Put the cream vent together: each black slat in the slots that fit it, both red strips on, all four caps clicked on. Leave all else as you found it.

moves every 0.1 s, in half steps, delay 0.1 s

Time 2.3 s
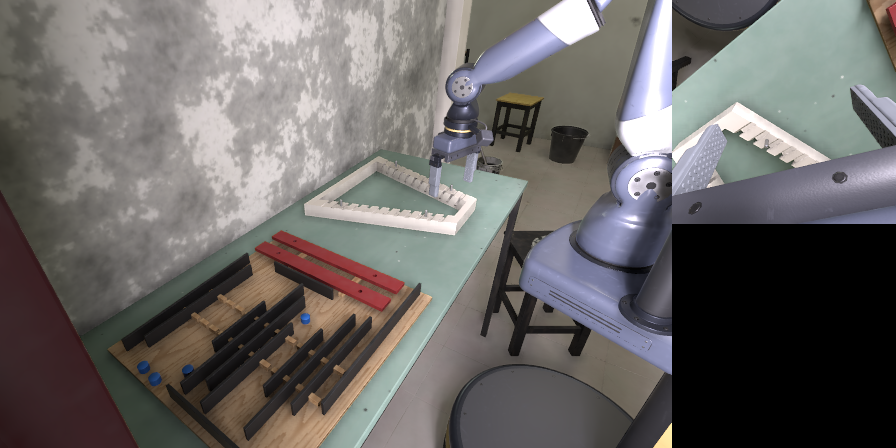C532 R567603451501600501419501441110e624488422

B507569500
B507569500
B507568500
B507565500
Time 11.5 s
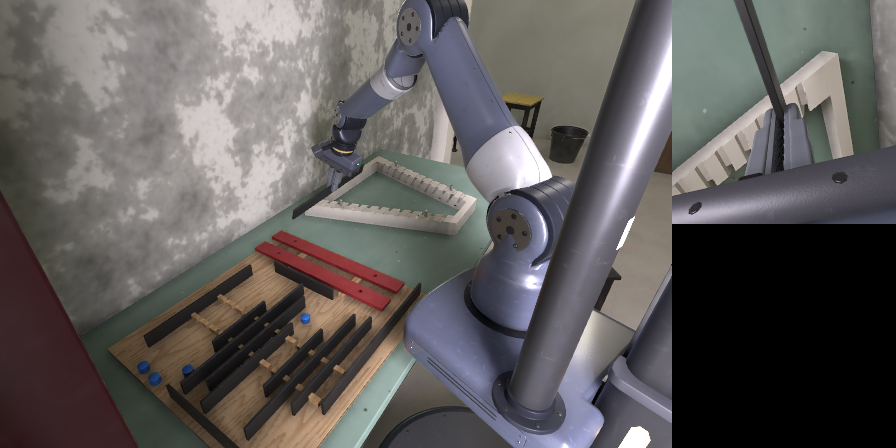C532 R501626501476596518421470554005e546515432

R575496581507502505500
R575498581505502506500
R574496579505500506500
R570498578505500506500
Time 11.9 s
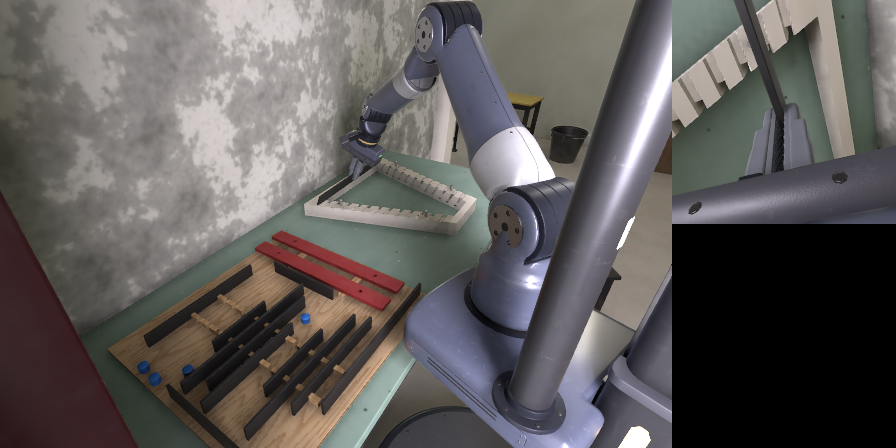C532 R516626518473594521423465554005e555519441

R567502577505500506500
R559510574507500505500
R549520568507502505500
R528534554
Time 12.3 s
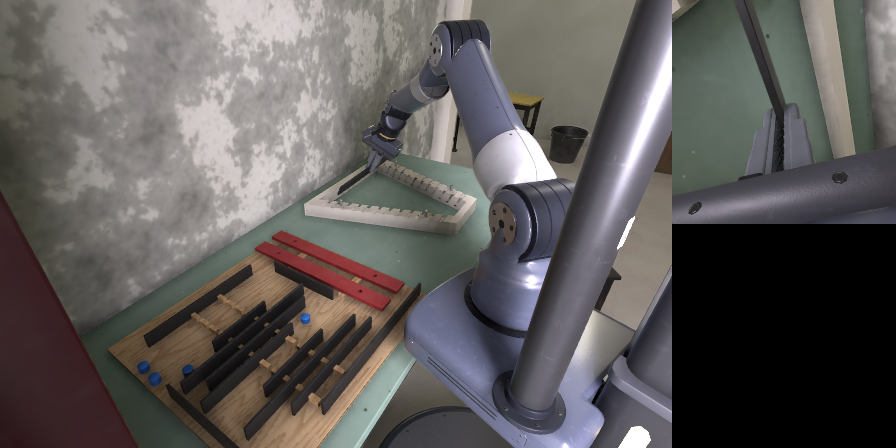C532 R530628535469592525425460552005e563527449

R507544538502500503500
R495540522
R492530512
R492514503
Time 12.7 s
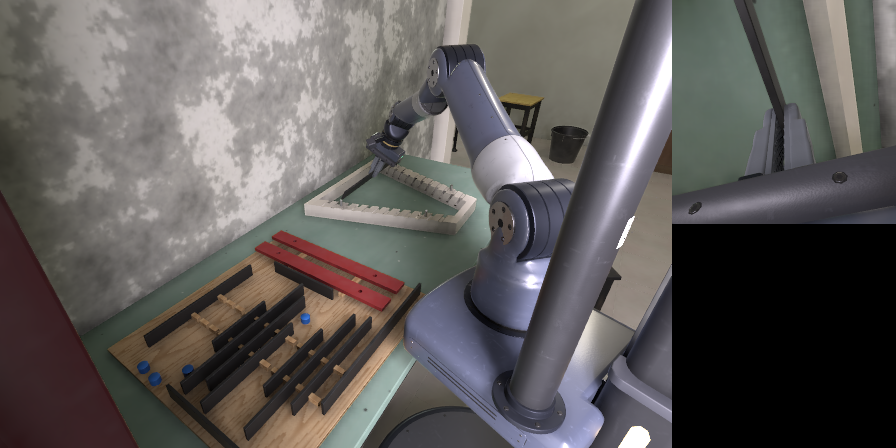C532 R531636543467591526425458552005e565538456

hold
hold
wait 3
R499498496
hold
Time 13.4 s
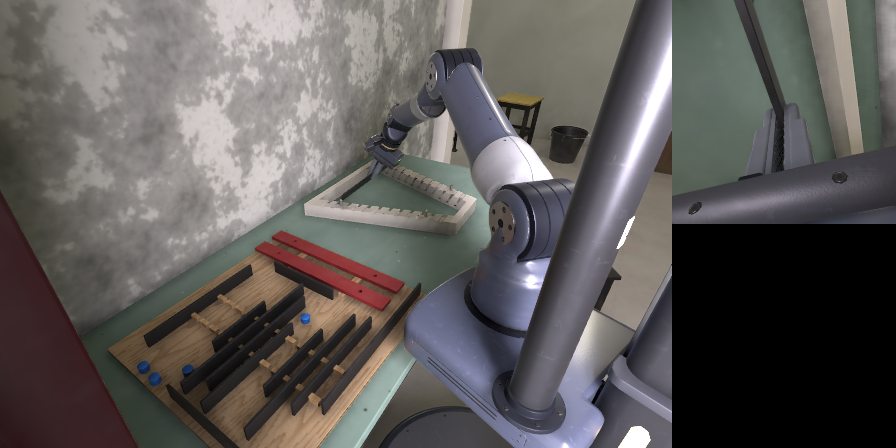C532 R530638543467591526425458552005e564540457

hold
hold
R497502500
R496508501498500501500
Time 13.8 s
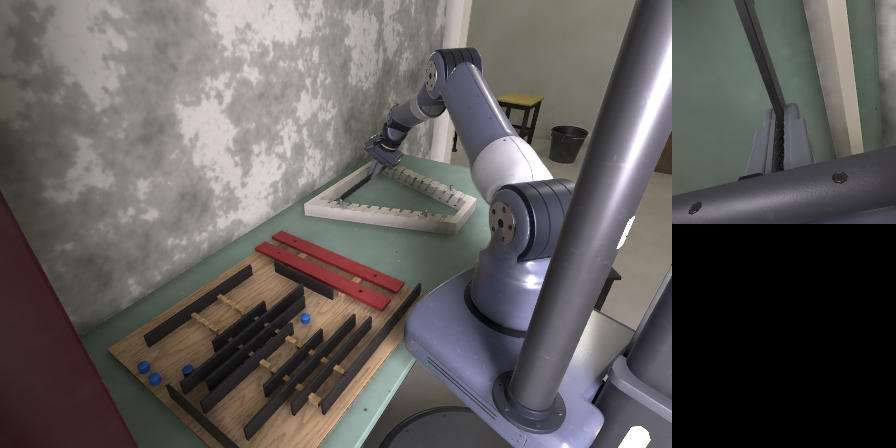C532 R530638543467591526426458552005e564540457

R494510502
R496510501
R493508498
R493506495
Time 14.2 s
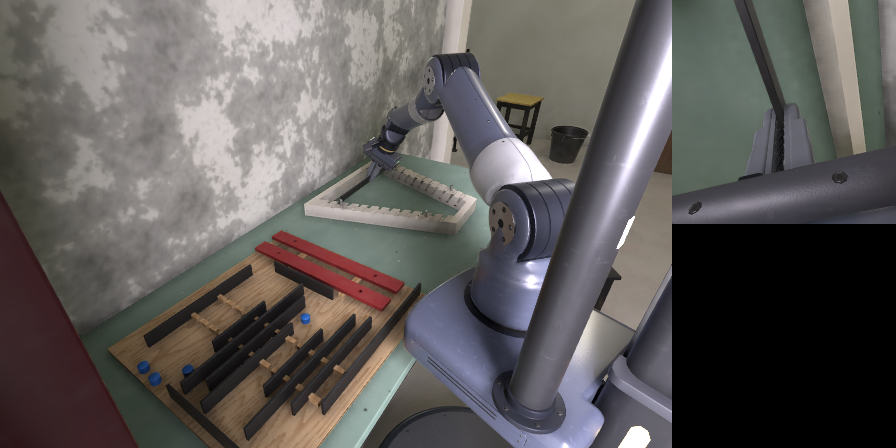C532 R529641543467591525426458552005e564542457

R495506497
R496510498
R493514501498500501500
R492516503
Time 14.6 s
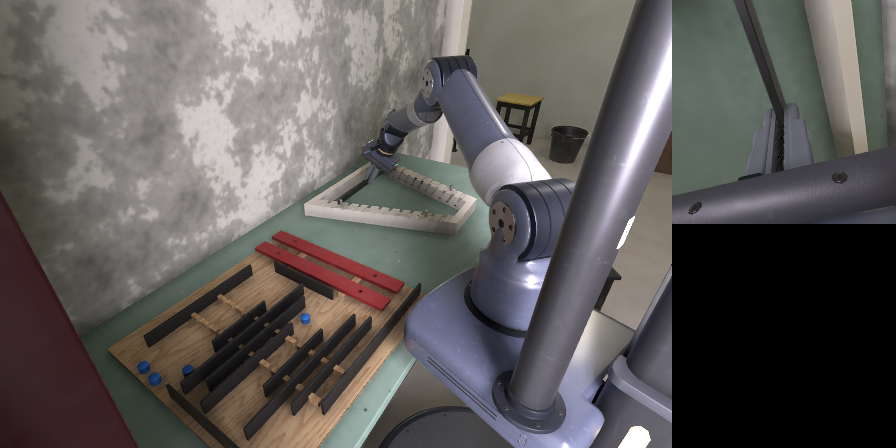C532 R528643544466591525426458552005e563544458

R492518503498498501500
R494520505498498501500
R495516504498500501500
R496510501
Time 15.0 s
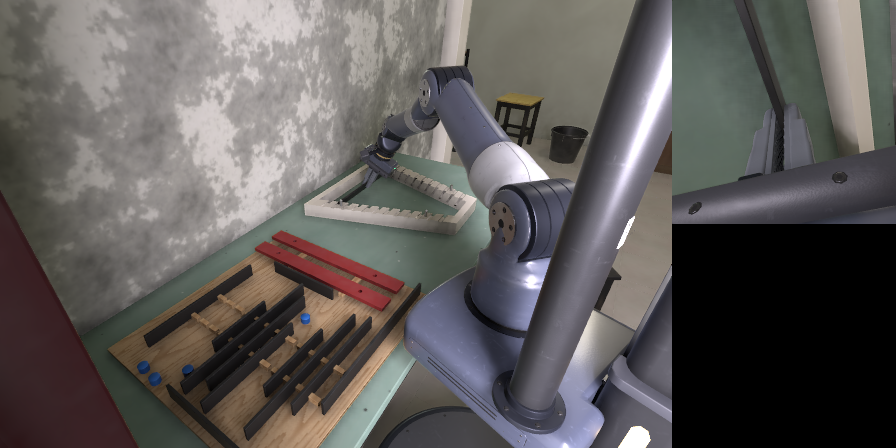C532 R526647545466591524426458552005e562549460

R497502500
hold
hold
R502500499500500500510
R502500499500500500507
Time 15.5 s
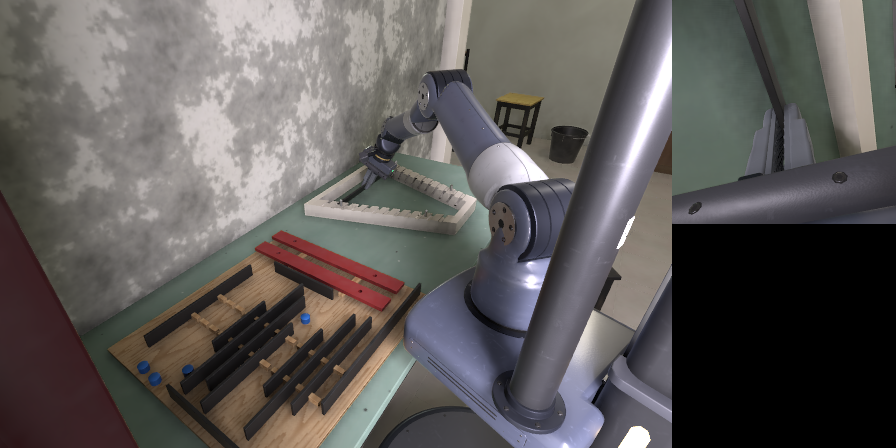C532 R526648545466591524426458552005e562550460

R502498499
hold
hold
hold
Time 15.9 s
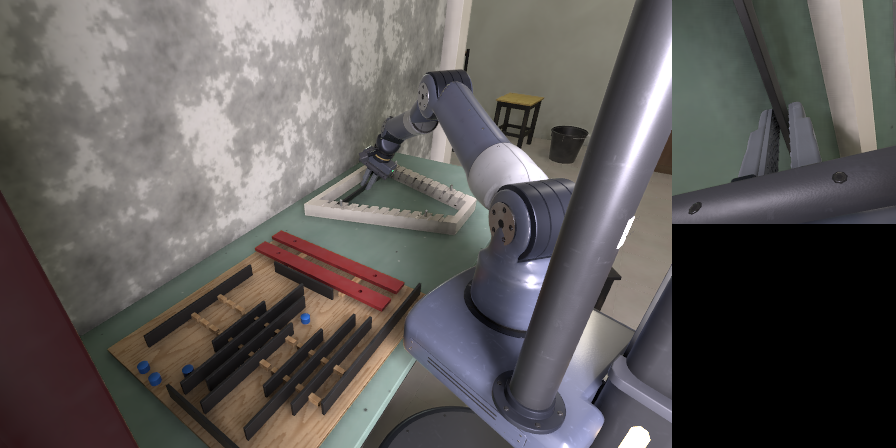C532 R526648545466591523426458552012e562551460

R506484495
R511466488
R517448479
R516440469500500500508
R504444448499500498500
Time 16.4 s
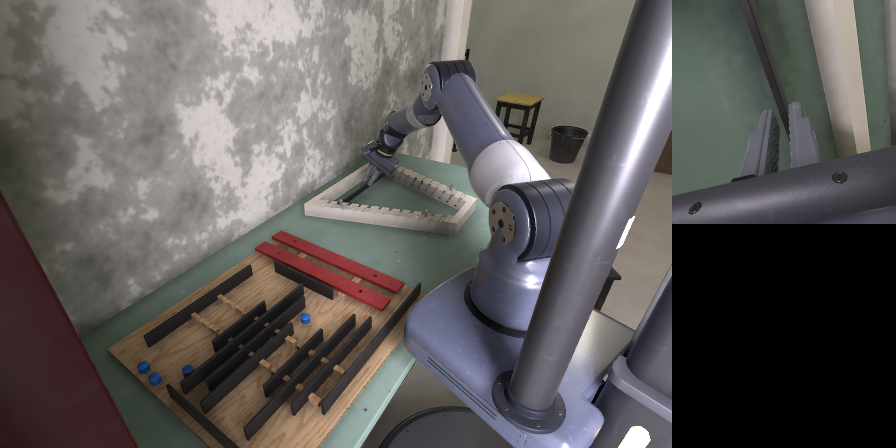C532 R528642543466591524426458553012e563544458

R488458428496500495500
R471474413495500494500
R464484406495500494500
R459492400495500494500
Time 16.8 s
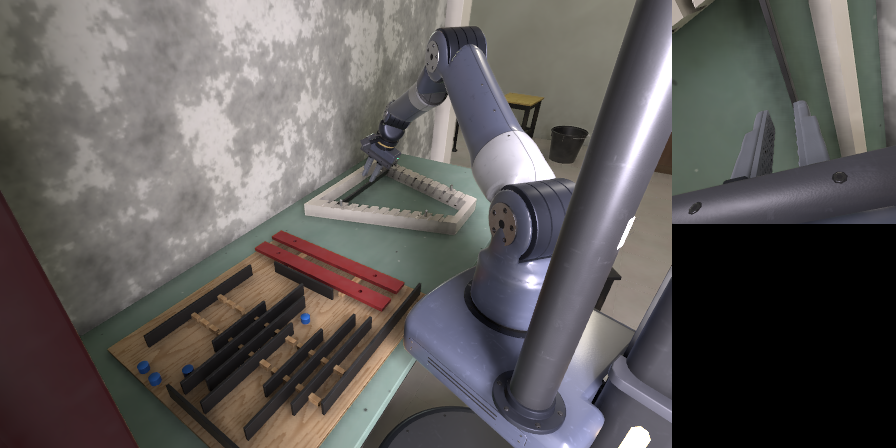C532 R526633529468592522425461553020e562528450

R455496398495500494500
R453498397495500494500
R455496398495500494500
R455496398494500492500
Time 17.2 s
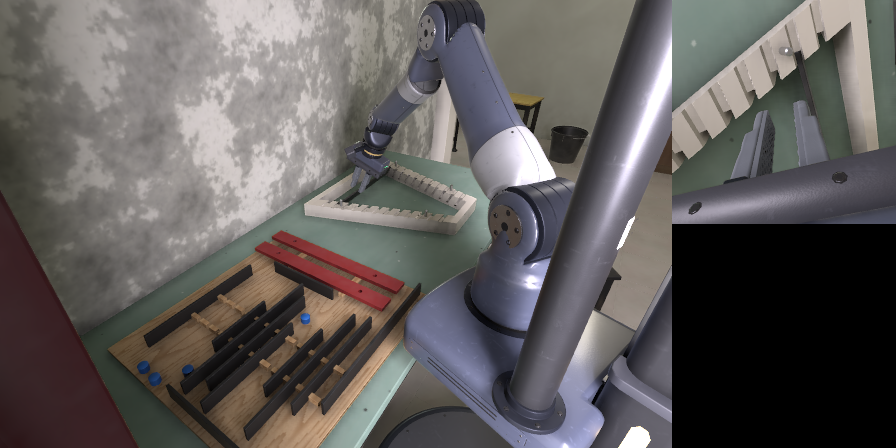C532 R516632507473594519423467555020e555517439

R455498398494502492500
R455498398495502494500
R453496399495500494500
R453496397495500494500
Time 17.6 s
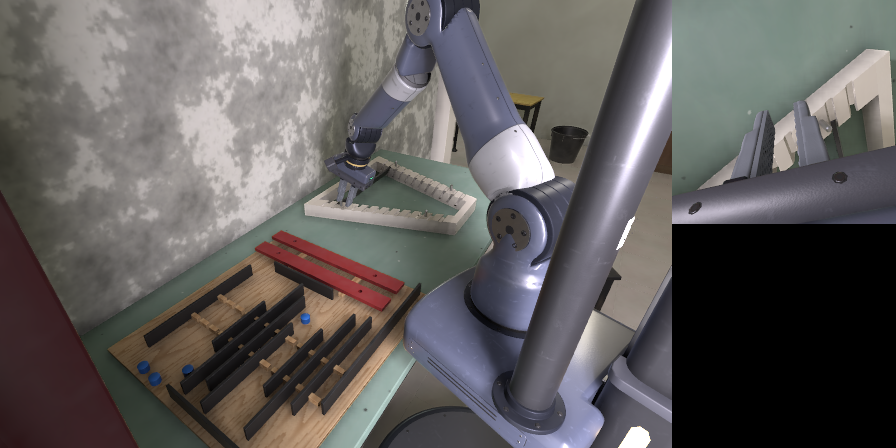C532 R505631482478596516422473556020e546509425

R455498398495500494500
R455498398493500495500
R455496398493500495500
R453496397494500492500
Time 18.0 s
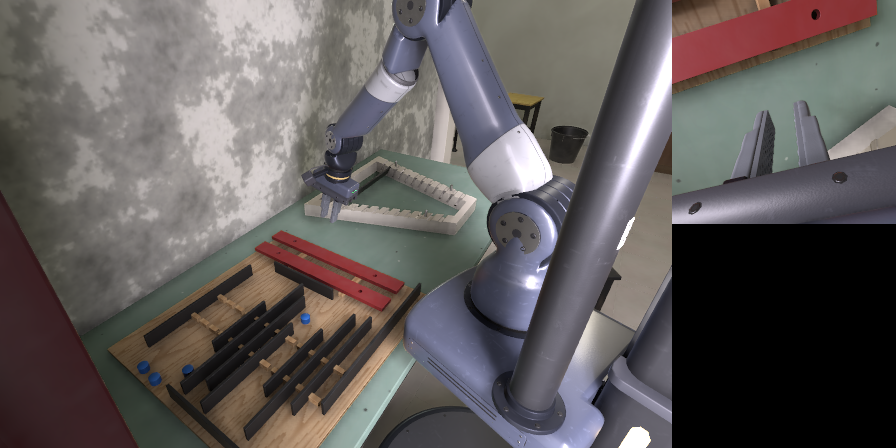C532 R495631461483598512421479557020e540505415

R453496397494500492500
R455498398495500494500
R456498400495500494500
R455496398493500495500
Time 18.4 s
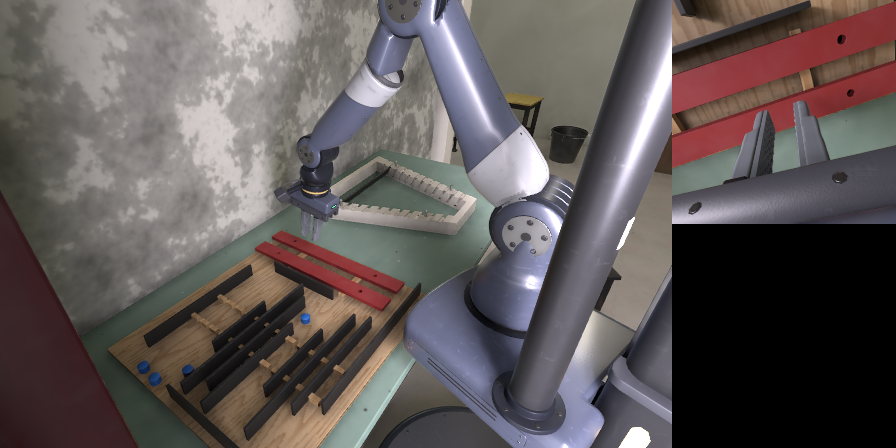C532 R486630441488599510420485558020e535504406

R455496398493500495500
R455496398495500494500
R455496398495500494500
R455496398495500494500
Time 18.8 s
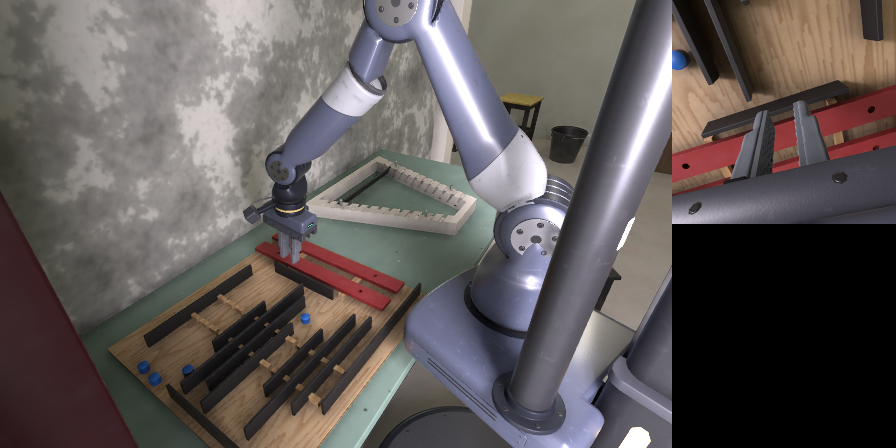C532 R475630419493600506419490559020e529504396

R457498401493502495500
R460504404493502495500
R463510412495500494500
R466522425496500495500
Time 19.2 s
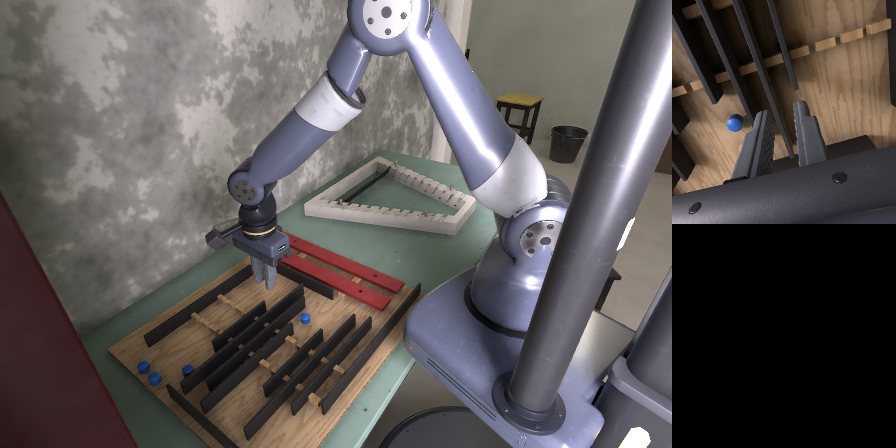C532 R465630396498600503420497560020e520508384

R473534440496500498500
R485536466496500498500
R496532488
R502518499
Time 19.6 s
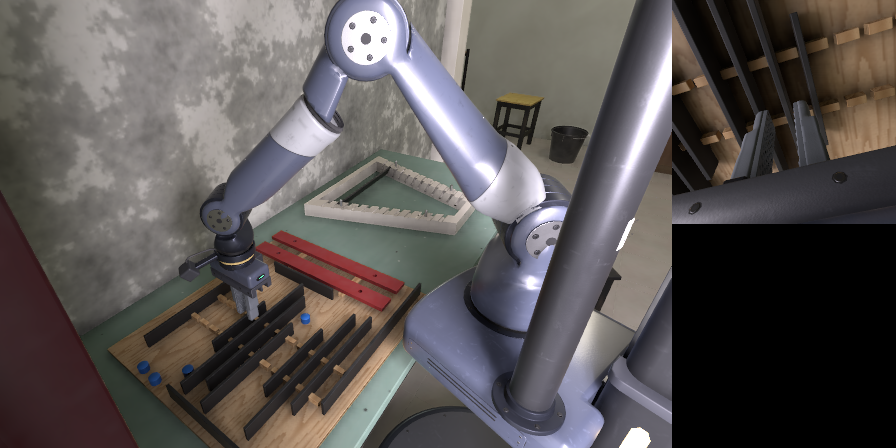C532 R460636385501600501420500560020e515513380

hold
hold
hold
hold
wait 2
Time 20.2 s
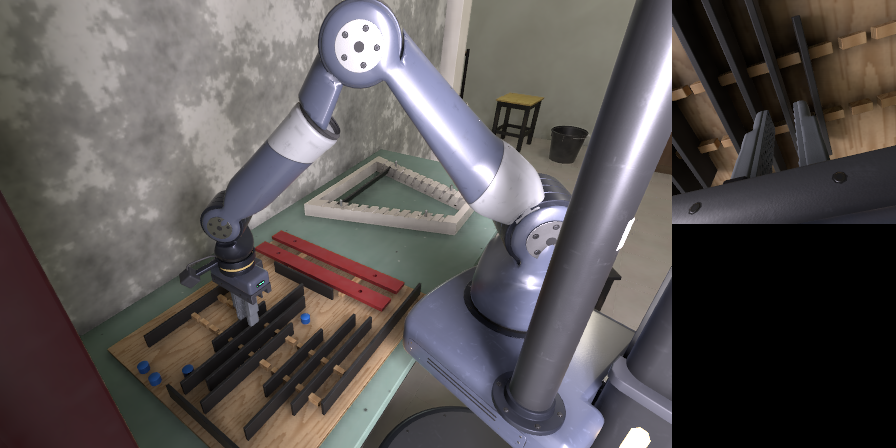C532 R460639385501600500420500560020e514514380

R502500503
hold
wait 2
R502510499
R503522498
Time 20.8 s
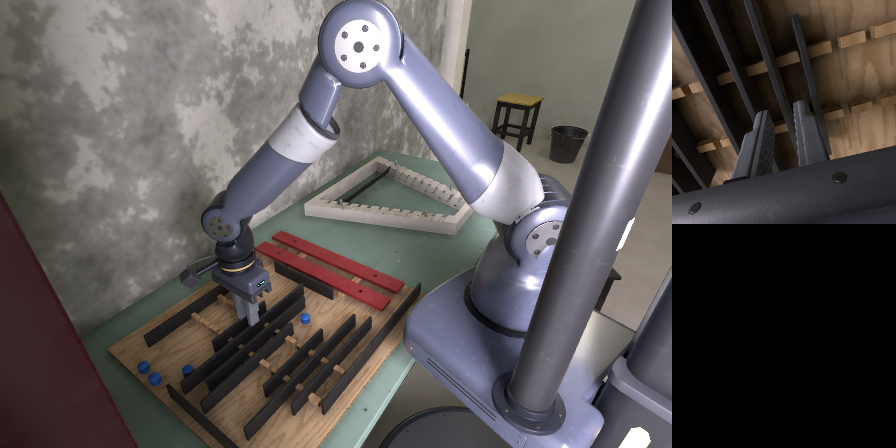C532 R460639385500600500420500560020e514514381

R502530499
R503530500501500502500
R503526500
R503520500
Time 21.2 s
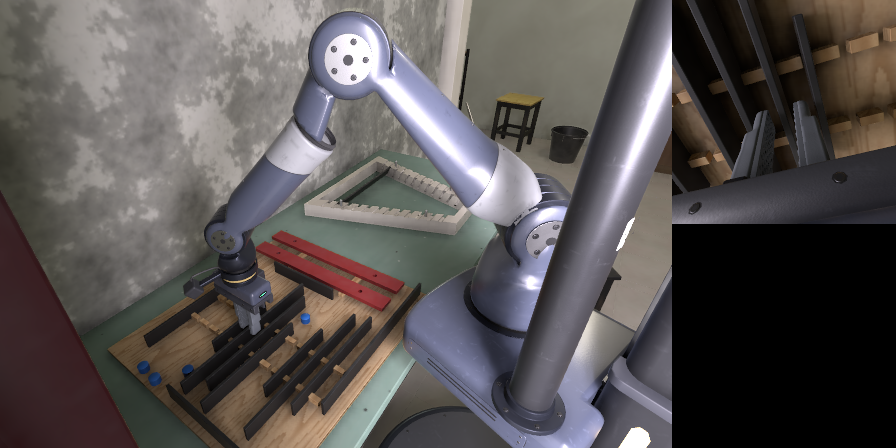C532 R460646385500600501420500560020e511518381

R501512502
hold
hold
R502498499500500500480
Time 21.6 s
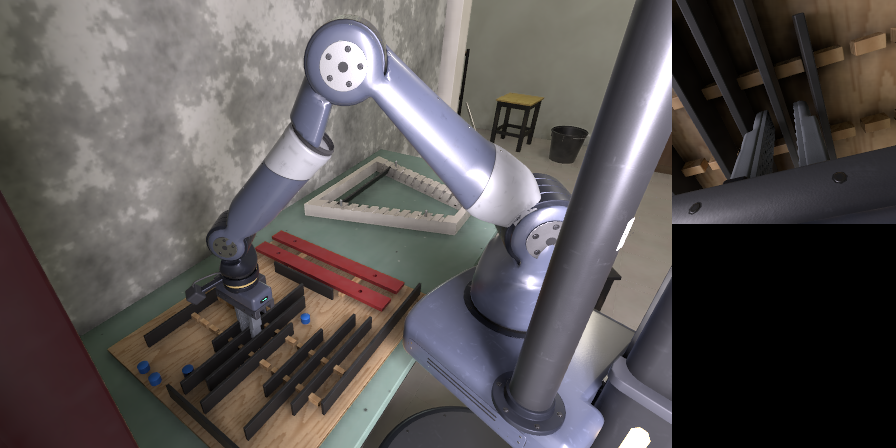C532 R460648385500600501420500560020e509519381

hold
hold
hold
hold
